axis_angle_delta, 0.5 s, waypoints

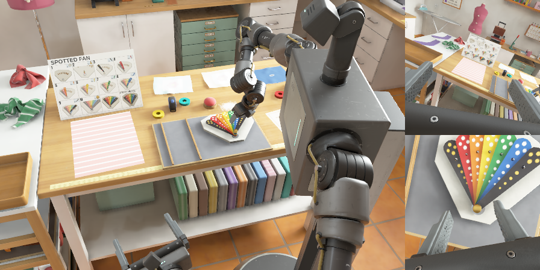R 247 -469 137, 29 -32 -90, -76 -65 -2, 59. L 509 377 474, 52 -85 -9, -85 -52 9, 110. Camera 372 832 1152, 2 -76 -65, -100 -3 1

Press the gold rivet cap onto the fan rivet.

right position: 0.1 -0.7 0.3; rotation: -0.58 0.29 -0.76 1.7
left position: 0.0 0.0 0.0
